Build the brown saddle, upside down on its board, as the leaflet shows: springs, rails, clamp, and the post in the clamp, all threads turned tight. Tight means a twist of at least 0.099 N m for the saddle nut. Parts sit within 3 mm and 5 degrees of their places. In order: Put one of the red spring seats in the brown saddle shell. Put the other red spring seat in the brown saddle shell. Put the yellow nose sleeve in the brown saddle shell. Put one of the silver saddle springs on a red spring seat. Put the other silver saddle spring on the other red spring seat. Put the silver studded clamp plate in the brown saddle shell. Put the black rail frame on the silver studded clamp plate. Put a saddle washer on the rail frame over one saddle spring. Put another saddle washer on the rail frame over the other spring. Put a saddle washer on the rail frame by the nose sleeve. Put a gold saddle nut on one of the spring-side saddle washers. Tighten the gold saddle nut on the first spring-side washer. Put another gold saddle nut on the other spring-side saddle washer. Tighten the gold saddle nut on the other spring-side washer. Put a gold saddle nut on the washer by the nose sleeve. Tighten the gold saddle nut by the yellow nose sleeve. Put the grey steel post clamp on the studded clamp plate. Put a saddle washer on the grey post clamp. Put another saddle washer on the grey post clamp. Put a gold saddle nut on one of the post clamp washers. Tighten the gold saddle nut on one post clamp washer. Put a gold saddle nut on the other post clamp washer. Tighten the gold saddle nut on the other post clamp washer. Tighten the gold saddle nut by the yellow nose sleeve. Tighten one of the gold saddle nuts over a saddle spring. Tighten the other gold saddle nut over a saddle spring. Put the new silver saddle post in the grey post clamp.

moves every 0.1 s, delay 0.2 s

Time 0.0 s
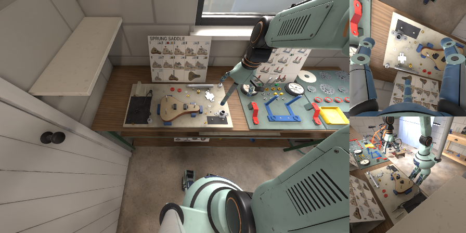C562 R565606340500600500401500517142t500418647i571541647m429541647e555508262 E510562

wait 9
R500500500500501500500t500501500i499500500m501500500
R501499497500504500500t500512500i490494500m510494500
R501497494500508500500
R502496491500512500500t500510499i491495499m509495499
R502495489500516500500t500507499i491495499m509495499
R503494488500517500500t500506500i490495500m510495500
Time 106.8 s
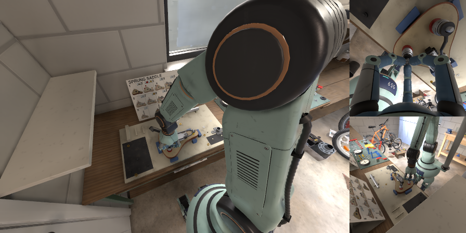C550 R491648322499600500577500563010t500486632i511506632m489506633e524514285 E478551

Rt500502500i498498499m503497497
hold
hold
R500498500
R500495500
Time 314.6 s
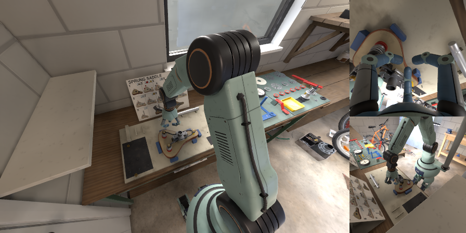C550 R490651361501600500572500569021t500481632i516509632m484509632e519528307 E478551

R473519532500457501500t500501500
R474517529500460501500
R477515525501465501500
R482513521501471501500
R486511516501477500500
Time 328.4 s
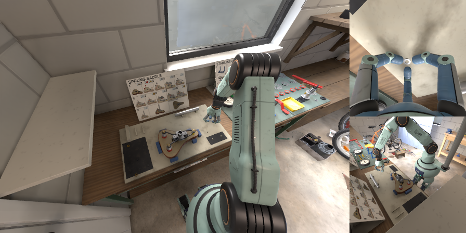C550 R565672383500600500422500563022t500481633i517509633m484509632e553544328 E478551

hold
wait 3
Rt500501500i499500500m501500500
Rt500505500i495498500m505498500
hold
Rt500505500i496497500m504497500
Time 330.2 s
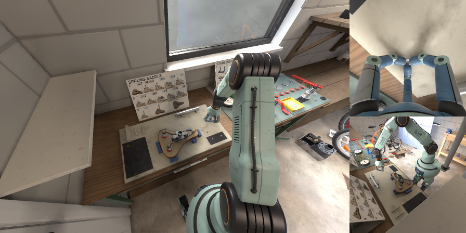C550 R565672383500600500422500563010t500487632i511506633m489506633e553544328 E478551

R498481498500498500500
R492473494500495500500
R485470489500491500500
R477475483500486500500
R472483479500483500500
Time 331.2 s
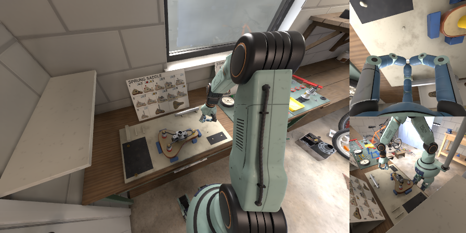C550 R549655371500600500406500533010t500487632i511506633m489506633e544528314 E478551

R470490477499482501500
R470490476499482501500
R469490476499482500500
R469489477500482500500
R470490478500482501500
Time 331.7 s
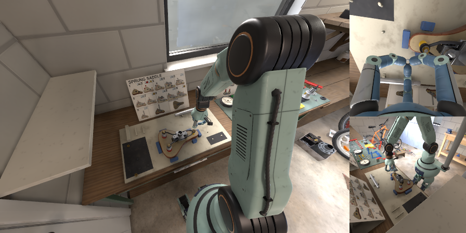C550 R532650358500600500400500499010t500487632i511506633m489506633e537520303 E478551

R473491479499484501500
R477493482499486500500
R485500488500491500500
R492507494500495501500
R497507498
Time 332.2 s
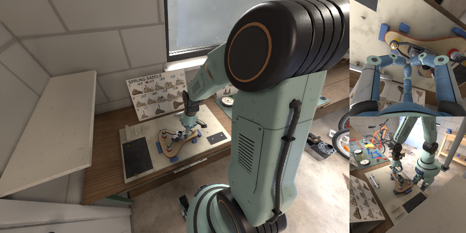C550 R517645346501600500405501468010t500487632i511506633m489506633e532516293 E478551

hold
hold
hold
R500501500
R500504500
R500506500
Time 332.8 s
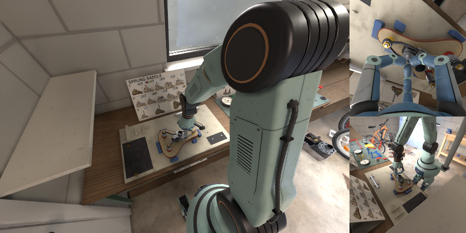C550 R515647345500600500407500464010t500487632i511506633m489506633e531516294 E478551

R500506500
R501505500
R501505499
R500506499
R500506500
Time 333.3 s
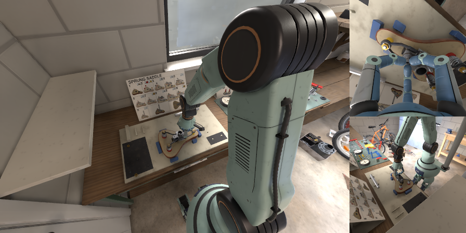C550 R515649345500600500407500464010t500487632i511506633m489506633e531517296 E478551

R500506500
R500506500
R500505500
R500505500
R500504500
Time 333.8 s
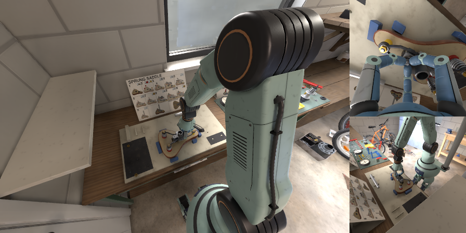C550 R515652344500600500407500464010t500487632i511506633m489506633e530519298 E478551

R500500500t500502500
hold
hold
hold
hold
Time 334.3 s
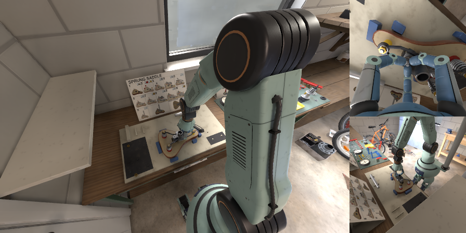C550 R515653344500600500407500464010t500487633i511506632m489506633e530519299 E478551

hold
Rt500501499i498499498m503499498
Rt500501500i499500500m501500500
Rt500498500i501501500m499501500
Rt500496500i503502500m497502500
Rm496502500
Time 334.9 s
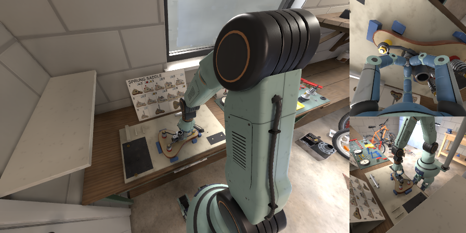C550 R515653345500600500407500464010t500487633i512506632m489506633e530519299 E478551

hold
hold
Rt500498501
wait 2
R500491499
R498481498
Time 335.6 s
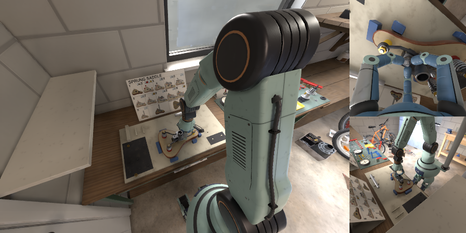C550 R515653345500600500407500464018t500483633i514508632m485508632e530519299 E478551

R492471494499502500500
R485468489499503500500t500498499i502501500m499501500
R475477481500505500500t500499499
R466491473500507500500m499501500
R461502469499507500500
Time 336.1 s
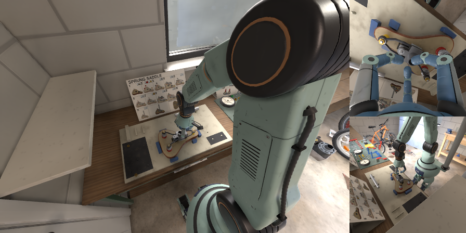C550 R511642342500600500406500466019t500482633i515508632m485508633e532514289 E478551

R460509468499508500500
R459512468499508501500
R459513467499508501500
R460513468500508501500
R459513468500508501500
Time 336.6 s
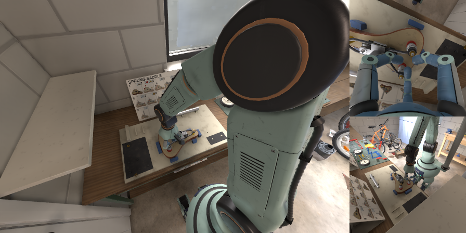C550 R491643326501600500402501480022t500481632i516509632m484509633e526513284 E478551

R459513467499508501500
R459513467499508501500
R459513467499508501500
R459513467499508501500
R459514468499508501500
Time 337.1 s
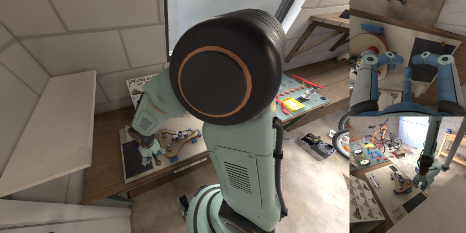C550 R467650307500600500400500496022t500481632i516509632m484509633e513517283 E478551

R461517470499508501500
R469524475499506501500
R478531482500504501500
R488529491500503501500
R495522497
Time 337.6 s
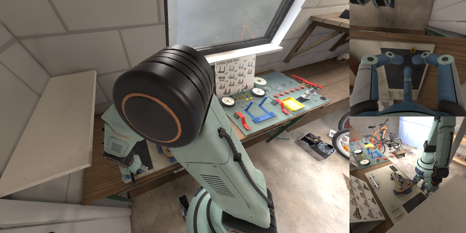C550 R448660291500600499400500509022t500481632i516509632m484509633e496524280 E478551

R499512499
hold
hold
R500504500500501501500
R500508500500503501500
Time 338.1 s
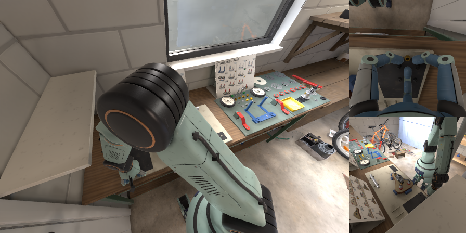C550 R445668290500600499401500511022t500481632i516509632m484509633e488531281 E478551

R500509500
R500509500
hold
hold
R500500500
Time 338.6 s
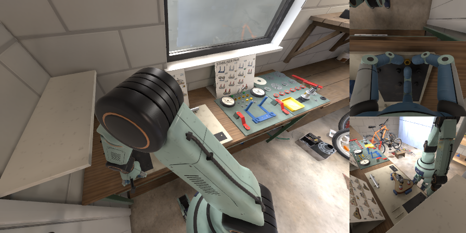C550 R445672290499600499401499514022t500481632i516509632m484509633e486533282 E478551

Rt500505500i496498500m504498500
hold
Rt500505500i496498500m504497500
Rt500504500i496498500m504497500
Rt500504500i496498500m504497500
Rt500504500i496497500m505498500
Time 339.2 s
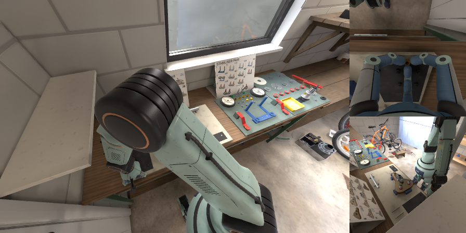C550 R445672290499600499401499514013t500486632i513507633m487507633e486533282 E478551

Rt500499500i496497500m500500499
Ri498499500
Rt500502498i497499498m504497497
Rt500504498i497499497
hold
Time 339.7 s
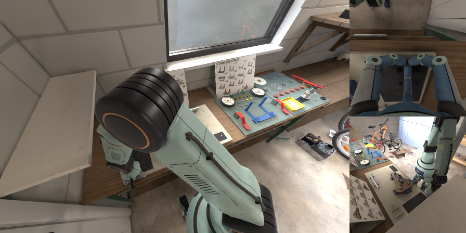C550 R445671290499600499401499514008t500487633i509505633m489506633e486533282 E478551

Rm505497498
hold
Ri497498498
hold
R501496500
R501487501499501500500
R505476506500502500500
R514468513500504500500
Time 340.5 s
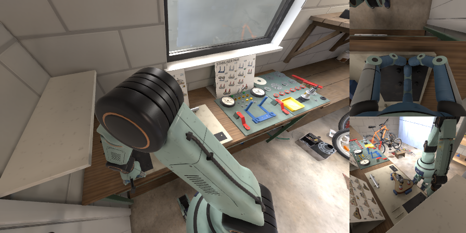C550 R445671290499600499401499514007t500488633i509505633m490506633e487532282 E478551

R524469521500507500500
R533476529500510500500
R537482534500511499500
R538485535500511499500
R538486534500511499500
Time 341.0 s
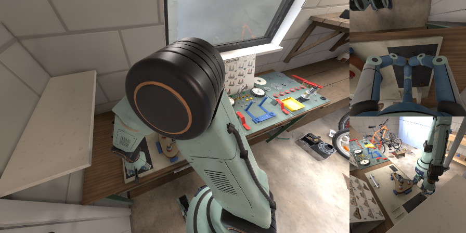C550 R455657298498600499403498524007t500488633i509505633m490506634e501522282 E478551

R539486534500512499500
R538485535500512499500m505497496
R538485535501511499500
R538486534501511500500
R539486535500512499500
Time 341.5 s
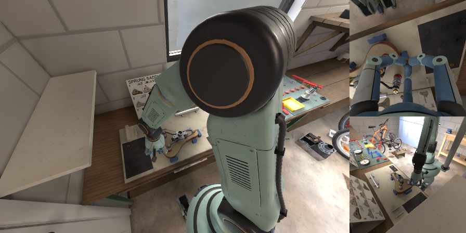C550 R474649315498600499410499543007t500488633i509505633m490506634e517516286 E478551

R535489532500511499500
R528495526501508499500
R520503519501506499500
R511512510
R504513504
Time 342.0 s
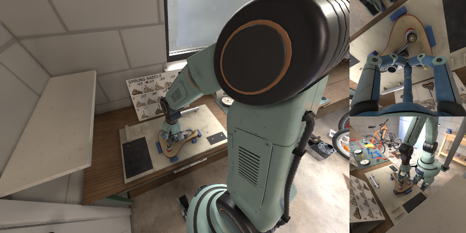C550 R495642334497600499421498561007t500488633i509505633m490506633e527514287 E478551

R501507501
hold
R500500499500501500500
hold
hold
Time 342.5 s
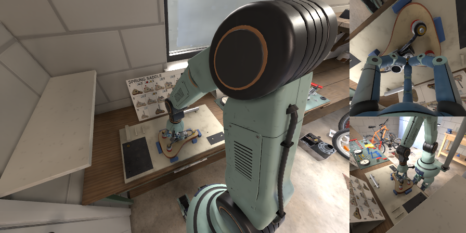C550 R499646337498600500422499563007t500488633i509505633m490506633e526516291 E478551

R499501501
R499503502t500503499i497499499
R499505502
R499505502
R498505502
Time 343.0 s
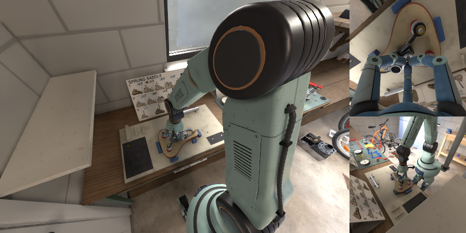C550 R498647337498600500423499564007t500488633i509505633m490506633e526516292 E478551

R499505501
R499506500
R500506500
R500506500
R500500500
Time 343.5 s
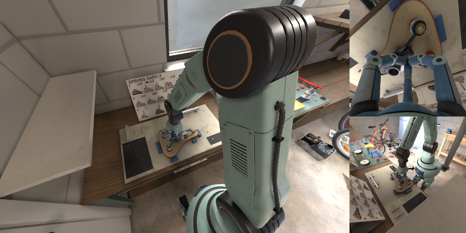C550 R498650338498600500423499564007t500488633i509506634m490506633e524518294 E478551

hold
Ri497498497
hold
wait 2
R499500500500501500500
R499500500501505500500t500505496i495497496m507495494
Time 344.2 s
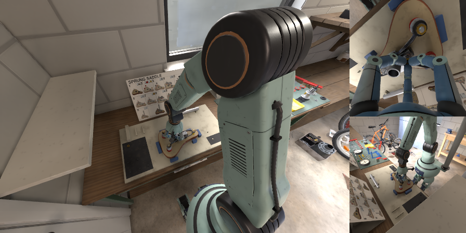C550 R498650338498600500423499564007t500488633i509506633m490506633e524518294 E478551

R500500500501509500500t500507495i492496494m510494492
R500500500500513499500
R500500500500516499500m510493492
R500500500500514499500t500505496i495497496m507495494
R500500500500511499500
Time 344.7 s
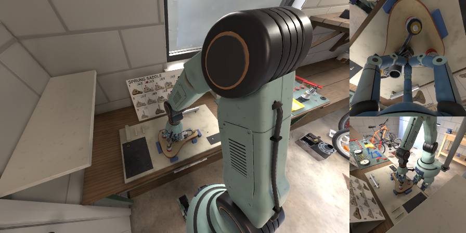C550 R498650338499600500434499575007t500488633i509506633m490506633e524518294 E478551

hold
R500500500500502500500i495497497
hold
hold
Rt500503498i497499498m504497497
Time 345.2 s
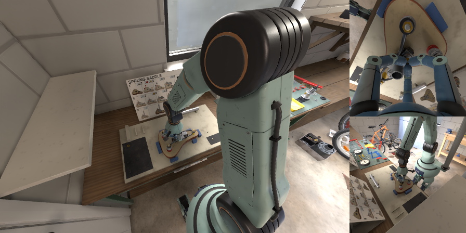C550 R498650338500600501445500583007t500488633i509506633m490506633e524518294 E478551

R500501500500496500500t500500499i499500500m501500500
R500501500500479500500t500498500i502501500m498501500
R500501500500463500500t500497500i503502500m497502500
R500501500500461500500i503501500
R500500500500469500500t500506500i496497500m504497500
R500500500500482500500t500506500i496497500m504497500
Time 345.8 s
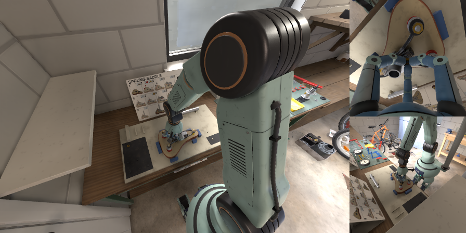C550 R498651338500600501423499563010t500486633i510506633m489507633e524518294 E478551

R500500500500497500500t500501500i495497500m504497500
R500501500500520500500t500503497i496497497m504498497
R500501500500538500500t500504496i494496495m506497495
R500501500500540500500i494498495
R500501500500532500500t500504498i495499497m504497497
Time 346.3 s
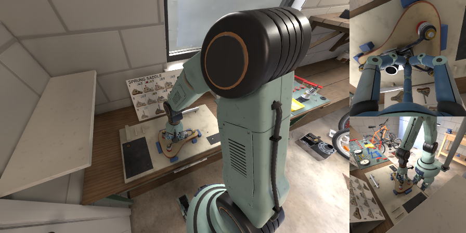C550 R498650338500600501413499549009t500487634i510505634m489507634e524518294 E478551

R500501500500518500500t500501499i498500499m501498499
R500501500500503500500t500498501i501501501m498500501
R500501500500480500500t500496501i503502501m496501501
R500501500500462500500
R500500500500461500500t500498500
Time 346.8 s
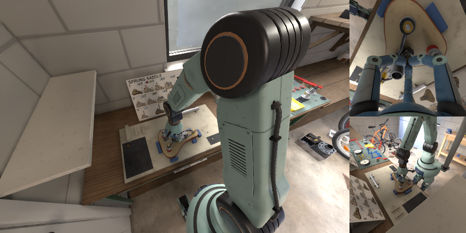C550 R498650338500600501443499582008t500488633i510505633m490507633e524518294 E478551

R500500500500469500500t500507499i494497499m505496499
R500500500500482500500t500507499i494497499
R500500500500497500500t500506499i494497499
R500500500500520500500t500503497i495498496m504497496
R500501500500538500500t500505495i493497494m506496494
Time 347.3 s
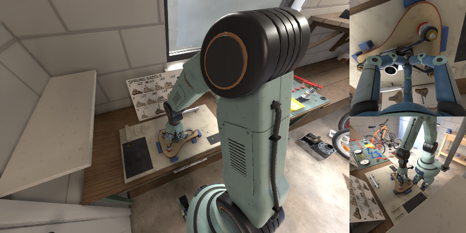C550 R498651338500600501408499539010t500487634i511505634m489507634e524518294 E478551

R500501500500540500500
R500501500500532500500t500504497i495497496m505497496
R500501500500518500500t500501499i498499499m502499499
R500500500500503500500t500499501i501500501m499500501
R500500500500480500500t500496501i503502501m497502501
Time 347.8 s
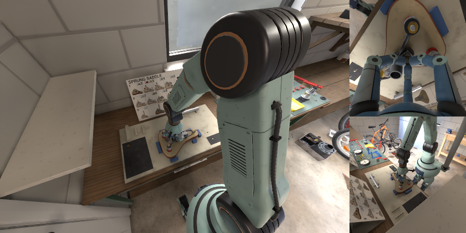C550 R498651338500600501440499580009t500488633i510506634m489507633e524518294 E478551

R500501500500462500500
R500501500500460500500t500497500
R500500500500469500500t500507498i493496498m506496498
R500500500500482500500i493496498m506496498
R500500500500498500500
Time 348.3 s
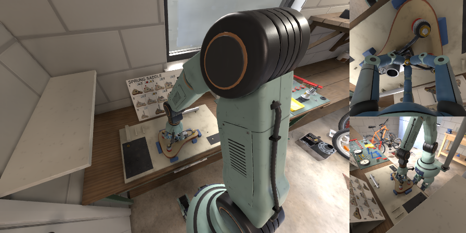C550 R498651338500600501414499552016t500484634i513507635m486509634e524518294 E478551

R500500500500520500500t500502498i496497496m503498497
R500501500500538500500t500504496i494496494m505496495
R500501500500541500500
R500501500499533500500t500503498i495498497m504497498
R500500500499518500500t500501500i498499500m501499500
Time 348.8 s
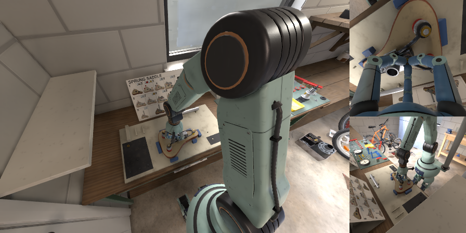C550 R498651338500600501422499562007t500488633i509505633m490506633e524518294 E478551

R500500500500503500500t500499500i501501500m499501500
R500501500500480500500t500496500i503502500m497502500
R501501500500462500500
R500500500500461500500t500498500
R500500500500469500500t500506500i495497499m504497500
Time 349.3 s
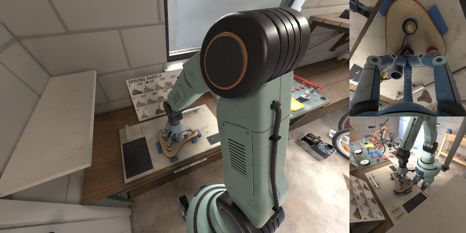C550 R498651338500600500434500575009t500487633i510506633m489507633e524518294 E478551

R500500500500483500500t500506500
R500500500500498500500t500505500
R500500500500519500500t500502498i496498497m504498497
R500501500500538500500t500504496i494497495m505497495
R500501500500540500500
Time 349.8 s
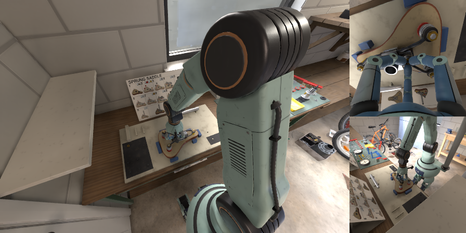C550 R498650338500600500408500540009t500488634i510506634m488507634e524518294 E478551

R500501500500531500500t500503498i495498497m504497497
R500501500500518500500t500501499i498499499m501499499
R500501500500503500500t500499501i501500501m499500501
R500501500500480500500t500496501i503502501m497502501
R500501500500462500500
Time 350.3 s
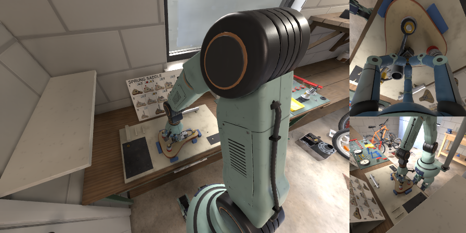C550 R498651338500600500444500583009t500488633i511505633m489508633e524518294 E478551

R500500500500460500500t500498500
R500500500500468500500t500507499i493497499m505496499
R500500500500482500500t500507498i493497498
R500500500500498500500t500506499i493497498
R500500501500520500500t500503498i496497497m503498497
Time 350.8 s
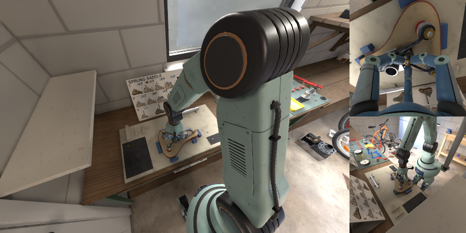C550 R498651338500600500409500542013t500486634i512507634m487509634e524518294 E478551

R500501501500538500500t500504497i494496495m506496495
R500501500500540500500
R500501500500532500500t500503497i495497496m504498497
R500501500500518500500t500501499i499499499m501500499
R500501500500503500500t500499500i501501500m499501500
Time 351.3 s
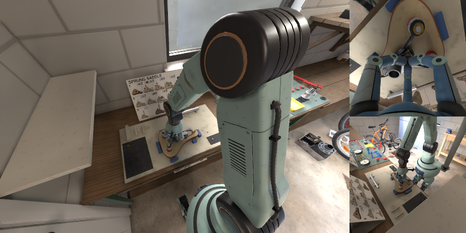C550 R498651338500600500432500573007t500489633i509505634m489506633e524518294 E478551

R500500500500480500500t500497501i503502501m497502501
R500500500500462500500t500496501i504502501
R500500500500461500500m497502500
R500500500500469500500t500506499i494496499m505497499
R500500500500483500500i494496498
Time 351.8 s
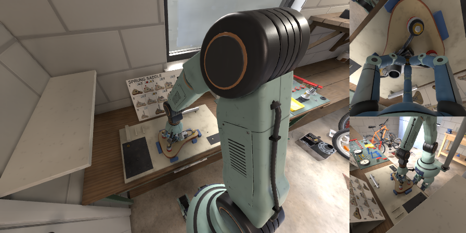C550 R498651338500600500423500564012t500486634i511507634m487508634e524518294 E478551

R500500500500497500500i494496498
R500501500500519500500t500503497i495497496m504498497
R500502501500538500500t500505496i493496495m506496495
R500501500500540500500
R500501500500533500500t500505496i492497495m506495495
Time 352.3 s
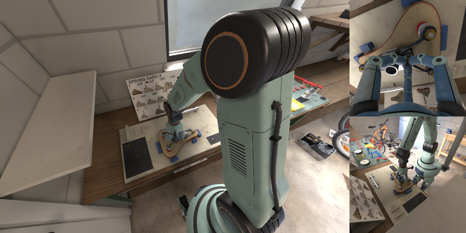C550 R498650338500600500413500549009t500488634i510505635m489507634e524518294 E478551

R500501500500518500500t500506496i491497494m506495494
R500501500500507500500
Rt500507495i490496493m508494493
hold
Rt500506496i492496494m507495494
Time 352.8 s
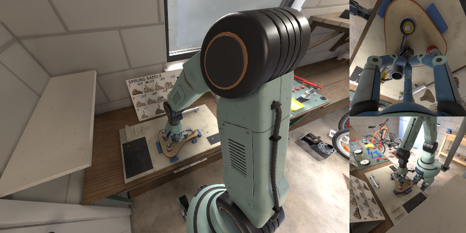C550 R498651338500600501444499583009t500488634i510505634m489508633e524518294 E478551

R501501501t500502499i497499498m502498498
R501501501500497500500t500499500i501501500m499501500
R501501501500480500500t500496500i503502500m497502500
R501501501500462500500
R501501500500461500500m499500500
R500500500500469500500t500506499i494497499m505496499
